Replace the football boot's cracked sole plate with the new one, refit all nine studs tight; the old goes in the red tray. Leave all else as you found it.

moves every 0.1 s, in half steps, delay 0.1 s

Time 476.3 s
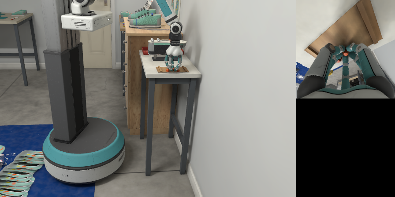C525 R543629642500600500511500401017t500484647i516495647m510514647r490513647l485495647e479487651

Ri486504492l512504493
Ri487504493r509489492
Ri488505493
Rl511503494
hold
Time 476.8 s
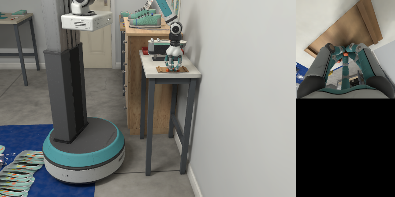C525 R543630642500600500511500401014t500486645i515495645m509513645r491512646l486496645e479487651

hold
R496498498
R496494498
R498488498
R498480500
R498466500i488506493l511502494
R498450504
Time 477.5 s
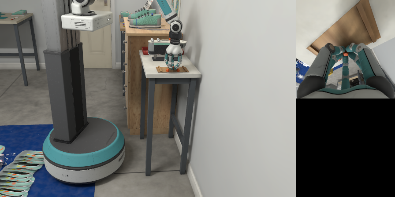C525 R543626642500600500511500401014t500486645i515495645m509513645r491512646l486496645e478485651

R501438518500502500500
R503430536500506500500
R506428559500510500500
R509426577500512500500
R510424587500514500500
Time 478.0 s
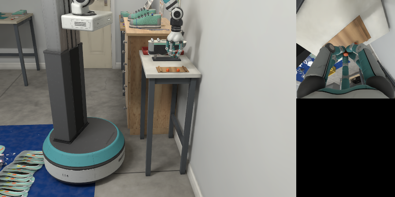C525 R545608653500600500506500400014t500486645i515495646m509513645r490512646l486495645e471474657

R512424593502514500500
R511432599502514500500
R513444603502516502500
R514466609502516502500
R514486615500514500500r510490492l511502494
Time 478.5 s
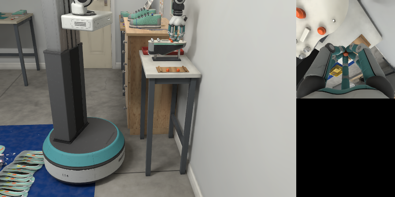C525 R549589683500600500490500400014t500486645i515495646m509513645r490512646l486495645e465467672

R512496611500514500500
R511498599502512498500
R508502581502510498500
R508504565502508500500
R505516544502506500500
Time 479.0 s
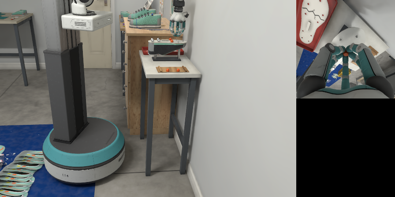C525 R552589707500600500480500402014t500486645i515495646m509513645r491512646l486495645e466470682

R500526526
R497526510
R496520500
R496510498
R496504498m493489492r510490492
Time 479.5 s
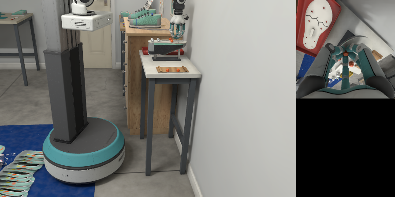C525 R553595713500600500478500402014t500486645i515495646m509513645r491512646l486495645e469475685

hold
hold
R498502496
hold
R498504498i487506492m493490493l510502495
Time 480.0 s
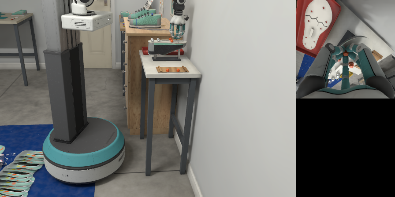C525 R553595712500600500478500402014t500485645i515495646m509512645r491512646l486495645e469475685

R498506498
R496506498
R496504498
R496504498
hold
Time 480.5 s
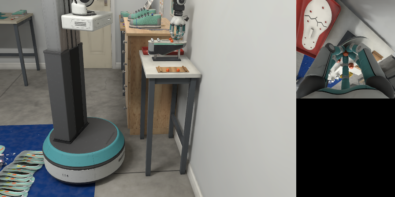C525 R553596712500600500478500402014t500485645i515495645m509512645r491512646l486495645e470476685

hold
hold
hold
R498504498t500511494i484507490m491487491r513487489l514502492
R498506498i484506490r512487490l514503492
Rt500504498i494502497m497496497r504495497l505501497
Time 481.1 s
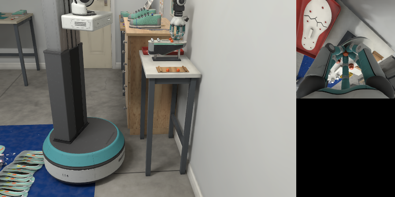C525 R553597712500600500478500402014t500486645i515495645m509512645r491512645l486495645e470476685

Rt500499500i501500500m500501500r500501500l499500500
R496500498m501501500r500501500
Rt500499500i501500500r500501500l499500500
Ri501500500m501501500r500501500
Rt500498500i502500500m501502500r499502500l498499500
Ri503500500l498499500
Ri502500500m501501500
